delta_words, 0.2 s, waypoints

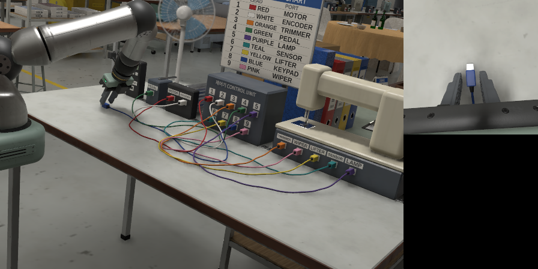R -278 534 1830, -36 87 34, 69 0 73, 28. Base. Camera 1364, 4 32 95, 99 -14 0

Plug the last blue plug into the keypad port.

R down 12 near 1 tipaway 0 close 6 B500500500
